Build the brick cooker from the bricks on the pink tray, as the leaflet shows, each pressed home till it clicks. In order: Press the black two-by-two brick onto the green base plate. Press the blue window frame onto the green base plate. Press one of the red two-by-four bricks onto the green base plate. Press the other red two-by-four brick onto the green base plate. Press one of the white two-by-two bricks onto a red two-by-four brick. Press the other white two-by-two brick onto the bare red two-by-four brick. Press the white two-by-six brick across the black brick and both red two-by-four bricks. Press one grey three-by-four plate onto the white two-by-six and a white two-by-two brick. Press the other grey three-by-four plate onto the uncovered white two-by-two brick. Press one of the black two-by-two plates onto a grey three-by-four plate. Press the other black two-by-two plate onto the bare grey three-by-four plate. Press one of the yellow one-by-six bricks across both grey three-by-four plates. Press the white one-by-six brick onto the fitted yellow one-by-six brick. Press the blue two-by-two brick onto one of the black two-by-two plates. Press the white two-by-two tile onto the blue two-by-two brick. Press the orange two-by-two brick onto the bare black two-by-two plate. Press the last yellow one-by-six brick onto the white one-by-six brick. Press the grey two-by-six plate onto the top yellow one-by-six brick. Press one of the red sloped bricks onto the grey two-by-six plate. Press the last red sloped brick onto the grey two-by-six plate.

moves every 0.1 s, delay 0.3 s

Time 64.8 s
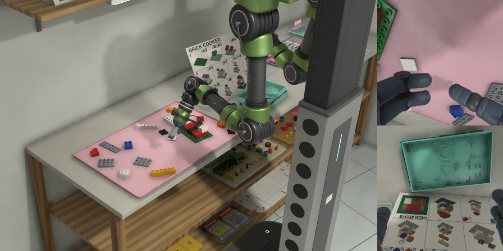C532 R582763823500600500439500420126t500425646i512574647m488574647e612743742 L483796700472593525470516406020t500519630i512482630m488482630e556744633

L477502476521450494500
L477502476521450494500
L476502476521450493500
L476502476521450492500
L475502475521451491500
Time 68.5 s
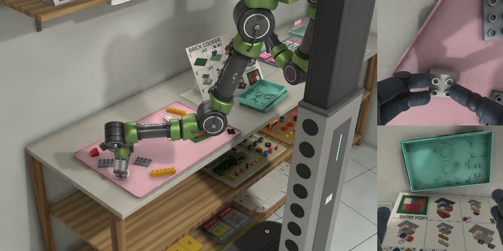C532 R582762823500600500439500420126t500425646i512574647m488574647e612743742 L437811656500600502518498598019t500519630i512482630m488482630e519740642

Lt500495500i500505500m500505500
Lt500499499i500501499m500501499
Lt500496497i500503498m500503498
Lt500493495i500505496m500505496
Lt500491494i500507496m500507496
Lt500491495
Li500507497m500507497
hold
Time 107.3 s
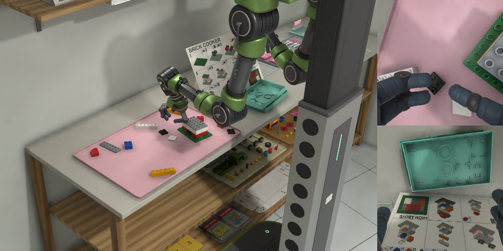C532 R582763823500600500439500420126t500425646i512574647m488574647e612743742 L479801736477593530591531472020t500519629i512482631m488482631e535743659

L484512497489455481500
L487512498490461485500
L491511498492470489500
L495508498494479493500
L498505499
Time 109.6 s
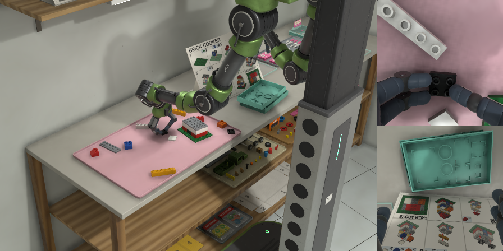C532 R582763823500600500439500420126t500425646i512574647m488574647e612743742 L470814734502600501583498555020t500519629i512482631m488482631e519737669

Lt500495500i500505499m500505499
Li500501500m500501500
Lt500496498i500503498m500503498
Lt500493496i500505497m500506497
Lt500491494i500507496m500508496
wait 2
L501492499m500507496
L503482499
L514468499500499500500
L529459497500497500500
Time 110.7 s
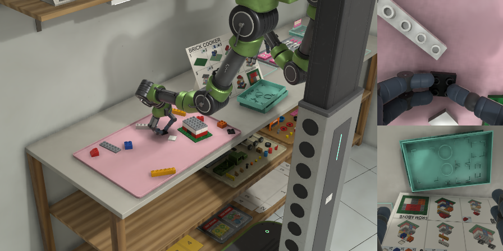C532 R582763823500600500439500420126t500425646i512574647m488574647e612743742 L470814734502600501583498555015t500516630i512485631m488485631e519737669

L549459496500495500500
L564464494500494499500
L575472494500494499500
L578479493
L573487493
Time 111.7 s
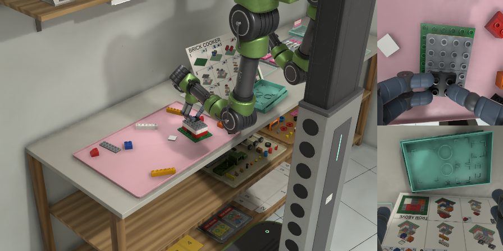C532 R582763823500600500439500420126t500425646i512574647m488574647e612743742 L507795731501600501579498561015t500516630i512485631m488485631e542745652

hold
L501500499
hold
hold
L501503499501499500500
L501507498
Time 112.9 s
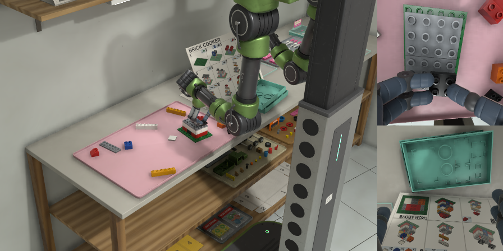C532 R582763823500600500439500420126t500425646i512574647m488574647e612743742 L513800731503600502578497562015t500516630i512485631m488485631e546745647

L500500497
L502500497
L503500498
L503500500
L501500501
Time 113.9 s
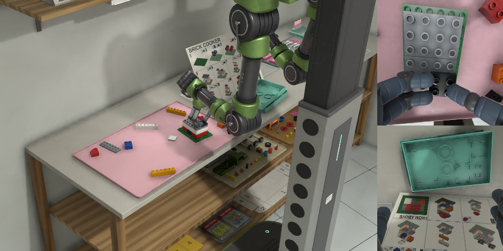C532 R582763823500600500439500420126t500425646i512574647m488574647e612743742 L513800731503600502578497562015t500516630i512485631m488485631e546745647

L500511498
L500510498
hold
hold
hold
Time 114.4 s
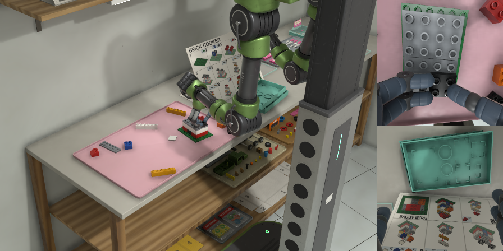C532 R582762823500600500439500420126t500425646i512574647m488574647e612743742 L513801731503600503578496562015t500517629i512485630m488485630e546745647

L499503498t500493497i500506498m500506498
L499499499t500498500i500502500m500502500
L499498499t500501500i500499500m500499500
Lt500501500
L500497499
L501494499
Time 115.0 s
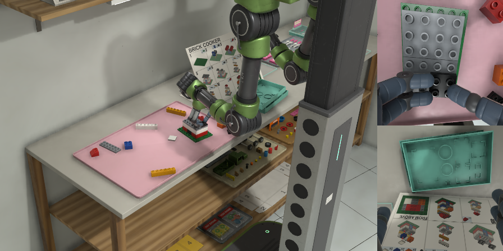C532 R582763823500600500439500420126t500425646i512574647m488574647e612743742 L513802731503600502578496562015t500517628i512485630m488485630e546745647

L501486499i500499500m500499500
L505480500500502500500i500499500
L523482504500510500500t500501501i500498501m500499501
L544491508500520501500m500499501
L562505511500528501500
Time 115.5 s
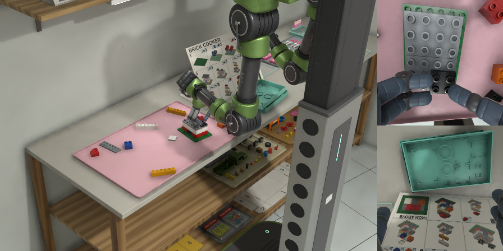C532 R582762823500600500439500420126t500425646i512574647m488574647e612743742 L513799731502600502578497562017t500518628i512484630m488484630e546745647

L569518512500532501500m500499500
L565527511500531500500
L556531509499527500500t500501500
L540528506500519500500
L525522504500512500500
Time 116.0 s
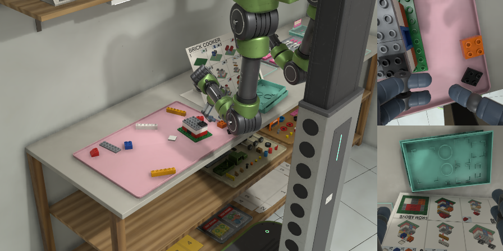C532 R582763823500600500439500420126t500425646i512574647m488574647e612743742 L531799735501600501593498537019t500518629i512482631m488482631e547745647

L512514501
L505507499500503499500
L502503499
hold
hold
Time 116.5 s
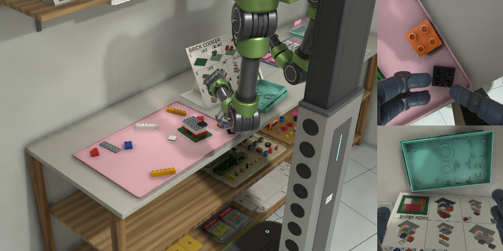C532 R582763823500600500439500420126t500425646i512574647m488574647e612743742 L544808737501600500599499516020t500519629i512482631m488482631e547745651

hold
L501504499
L501509499
L501513499
L501513499
L501511499501501500500
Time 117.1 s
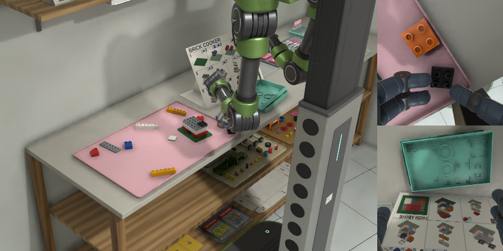C532 R582763823500600500439500420126t500425646i512574647m488574647e612743742 L544809737502600500599498515020t500519629i512482631m488482631e546745651

L501508499
hold
L500502499
hold
hold
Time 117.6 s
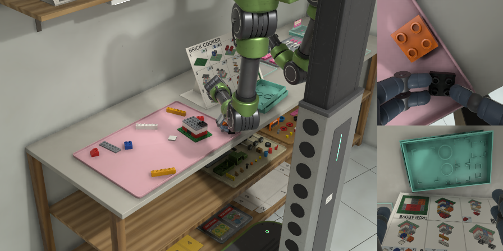C532 R582763823500600500439500420126t500425646i512574647m488574647e612743742 L544814737502600500599498514020t500519629i512482631m488482631e546745651

Lt500496500i500504500m500504500
Lt500495500i500505500m500505500
Li500505500
Lt500498499i500501499m500501499
Lt500496497i500503498m500502498
hold
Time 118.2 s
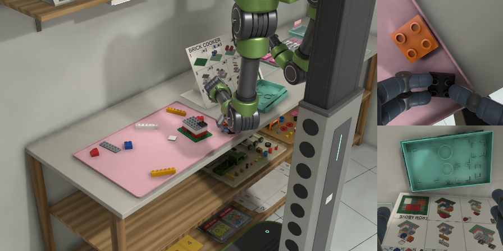C532 R582763823500600500439500420126t500425646i512574647m488574647e612743742 L544814737502600501599498514018t500518630i512483631m488483631e546745651

hold
Lt500497499i500503499m500503499
Li500504498
Li500503499
Lt500496498
L500498499t500495498i500504498m500504499
L500491499
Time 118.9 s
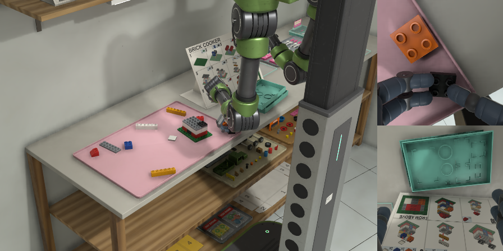C532 R582763823500600500439500420126t500425646i512574647m488574647e612743742 L544814737502600501599498514015t500516629i512485631m488485630e546745651

L497482499500498500500t500494497i500505497m500504498
L484471502500493500500i500505498m500505498
L467465504500487500500
L449463508500480500500
L437467510500476500500
L430472511500474500500t500493496i500506497
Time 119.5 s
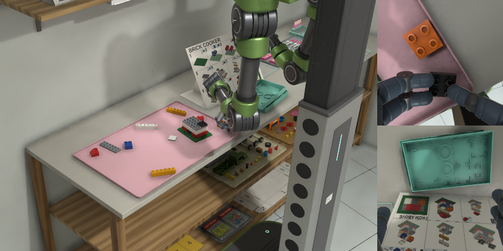C532 R582763823500600500439500420126t500425646i512574647m488574647e612743742 L542809738502600501598498518015t500516629i512485631m488485630e546745651

L428478511500474500500m500506497
L433485510500477501500t500492496i500507497
L441492508500481501500
L456500506500486501500
L472505503500491501500
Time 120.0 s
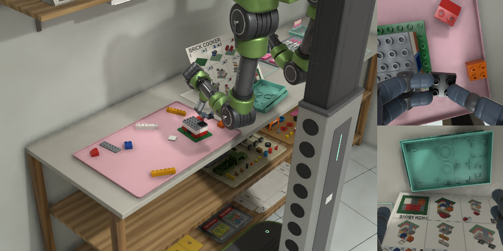C532 R582763823500600500439500420126t500425646i512574647m488574647e612743742 L517797742502600502588497548015t500516629i512485631m488485630e542744656

L486506501
hold
hold
hold
L500499499501500500500
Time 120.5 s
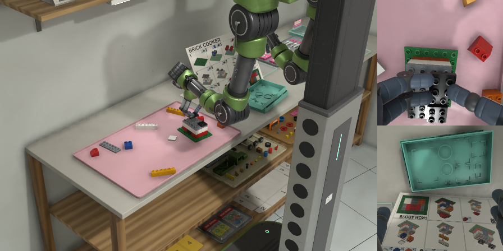C532 R582763823500600500439500420126t500425646i512574647m488574647e612743742 L503798744502600501579498561015t500516629i512485631m488485630e537743660

hold
hold
L500503498501499500500
L499506498502499500500
L499508498
L499507499
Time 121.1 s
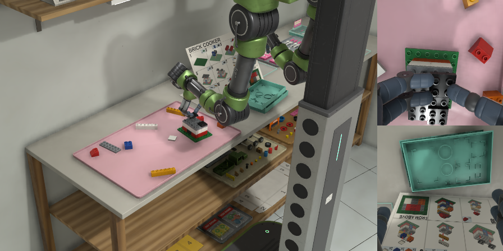C532 R582763823500600500439500420126t500425646i512574647m488574647e612743742 L503798744501600502579498561015t500516629i512485631m488485630e537743660

L500504500
L500502500
hold
L499501498
L500500497
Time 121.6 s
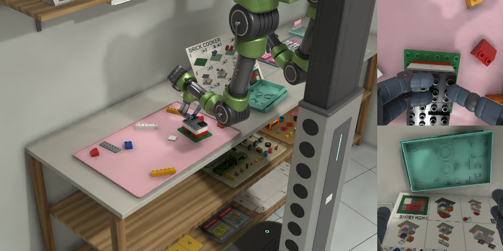C532 R582763823500600500439500420126t500425646i512574647m488574647e612743742 L502800744501600504579497562015t500516629i512485631m488485630e537743660

L502500497
L503500498
L503500500
L501500500
L500501500
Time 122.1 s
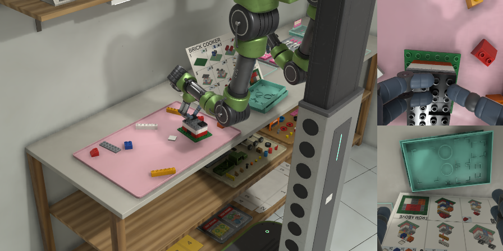C532 R582763823500600500439500420126t500425646i512574647m488574647e612743742 L502800743501600504579496562015t500517629i512485631m488485630e537743660

L499503499
L499505499
L500508499
L500510498
L500511498
L500510498
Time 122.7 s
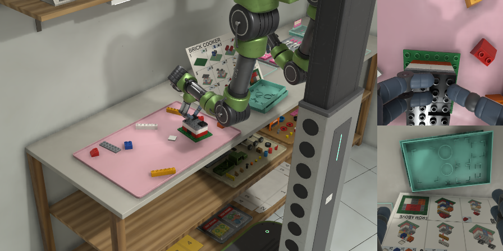C532 R582763823500600500439500420126t500425646i512574647m488574647e612743742 L503801744501600504579496562015t500517629i512485631m488485630e537743660

L500510498
hold
hold
L500504498t500494498i500505498m500505499
L500499499t500498500i500502500m500502500
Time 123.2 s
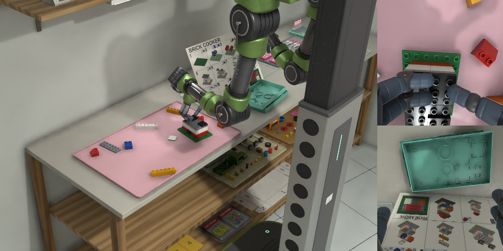C532 R582762823500600500439500420126t500425646i512574647m488574647e612743742 L503802744501600505579496562015t500517628i512485630m488485629e537743660

L500498499t500501500i500499500m500499500
L500498499
L500496499500500500500
L500494499
L500488499i500498500m500499500
L499482502500499500500t500501501m500499501
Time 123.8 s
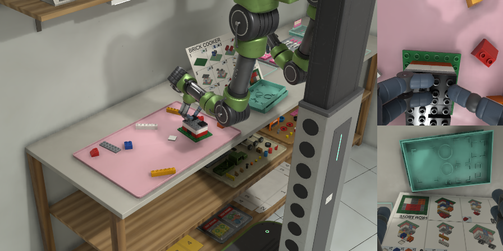C532 R582763823500600500439500420126t500425646i512574647m488574647e612743742 L502802744502600504579496562016t500517628i512484630m488485629e537743660

L492481514500494500500m500498501
L483483530499489500500t500503501i500497500m500497501
L474493545498483500500
L469503553498479500500m500498500
L467514557498476500500
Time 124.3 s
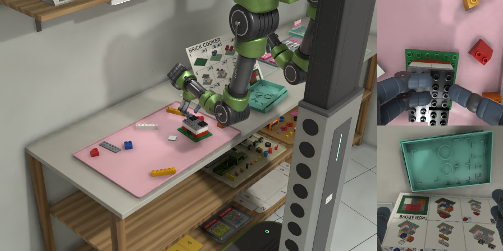C532 R582763823500600500439500420126t500425646i512574647m488574647e612743742 L502797744502600504578496563018t500518629i512482630m488483630e537743660

L468520556498476501500m500499500
L472524549499479501500
L477525540499482502500
L484522527500487501500
L490518516500491501500
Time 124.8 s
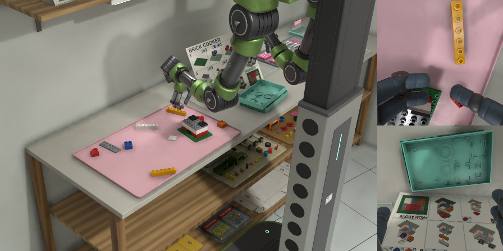C532 R582763823500600500439500420126t500425646i512574647m488574647e612743742 L490799764502600501558498581023t500521629i512480630m488481630e527736677

L495512507
hold
hold
hold
L501499499
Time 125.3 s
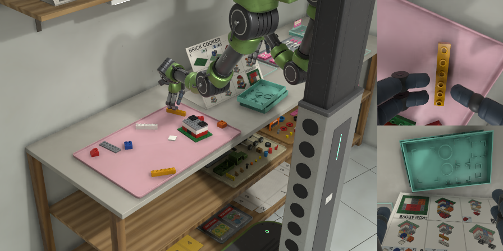C532 R582763823500600500439500420126t500425646i512574647m488574647e612743742 L484807775501600499543500590023t500521629i512480630m488480630e520729689

hold
L501500499
L501505499
L501510499
L501513499
L501514499
L501512499
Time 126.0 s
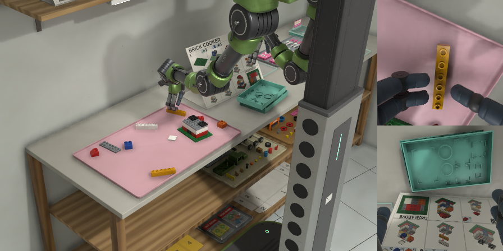C532 R582763823500600500439500420126t500425646i512574647m488574647e612743742 L484808776500600500542500591023t500521629i512480630m488480630e520729689

L501509499
hold
hold
hold
hold
